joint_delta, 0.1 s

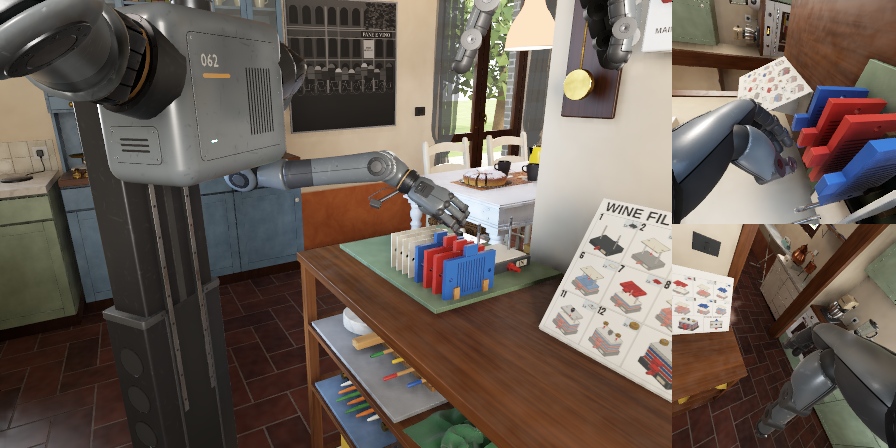R joints 70 65 -32 103 -112 96 -135, 553 -146 522, 0 0 -100, 100 0 0, 96, tips 17 -13 122, 29 106 123, 6 107 125, -18 107 121. L joints -40 17 14 133 34 -39 -66, 387 451 172, 47 52 -71, -78 62 -6, 14, tips 17 -32 123, 25 -62 125, 6 -62 124, -14 -63 121. Torso joints 853. Base. Camera 569 -582 499, -42 86 -30, 90 43 -3

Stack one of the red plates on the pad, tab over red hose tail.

R500500500499500500499500 L493505492494478488495499t500500500i500499500r500500500 B500500500
